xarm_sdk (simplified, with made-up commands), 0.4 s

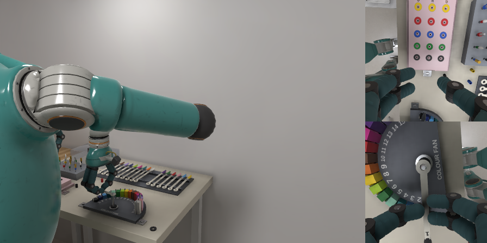R 288 -134 54, 0 1 -100, -96 29 1, 2, tips 0 -11 129, 12 9 131, -12 9 130. L 331 79 143, 0 1 -100, 99 -16 0, 29, tips 0 24 146, 12 -22 147, -12 -22 147. Base. Camera -436 -586 474, 94 25 -23, 26 -96 1
right.set_servo_cartesian([287.9, -134.1, 54.0, 179.6, 0.5, -106.8])
right.set_gripper_position(16)
right.move_thumb(0.0, -10.5, 129.4)
right.move_index(11.5, 8.9, 130.7)
right.move_middle(-11.5, 8.9, 130.5)
left.set_servo_cartesian([331.0, 79.1, 142.8, 179.9, -0.5, 80.5])
left.set_gripper_position(196)
left.move_thumb(0.0, 23.7, 145.7)
left.move_index(11.5, -22.5, 146.6)
left.move_middle(-11.5, -22.5, 146.6)
base.move(0.0, 0.0, 0.0)

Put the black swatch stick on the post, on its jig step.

right.set_servo_cartesian([287.1, -134.0, 23.7, 179.6, 0.5, -106.8])
right.set_gripper_position(2)
right.move_thumb(0.0, -6.6, 126.8)
right.move_index(11.5, 6.4, 129.3)
right.move_middle(-11.5, 6.3, 129.1)
left.move_thumb(0.0, 24.3, 145.1)
left.move_index(11.5, -22.4, 146.8)
left.move_middle(-11.5, -22.4, 146.8)
